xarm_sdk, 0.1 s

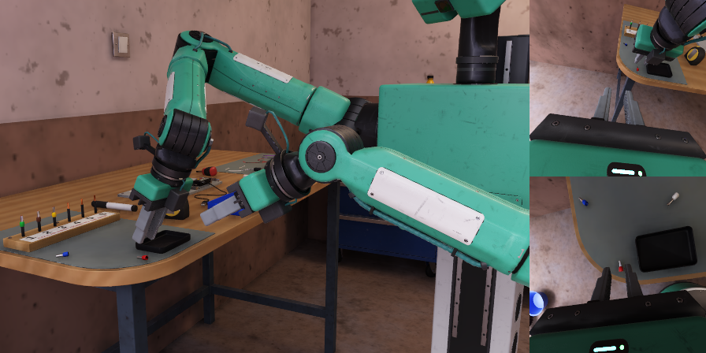R 518 -444 895, 13 -41 -90, -98 -18 -6, 22. L 560 -230 976, 15 -85 -50, -98 -17 0, 22. Camera 1104 266 1179, -79 -59 -19, -60 80 0
right.set_servo_cartesian([518.3, -444.4, 895.0, -176.3, -25.1, -81.4])
right.set_gripper_position(174)
left.set_servo_cartesian([560.3, -229.8, 976.3, -180.0, -60.1, -80.0])
left.set_gripper_position(167)

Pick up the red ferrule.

right.set_servo_cartesian([520.3, -450.0, 903.4, -170.7, -14.0, -83.8])
left.set_servo_cartesian([559.7, -232.2, 975.3, -180.0, -60.0, -79.9])
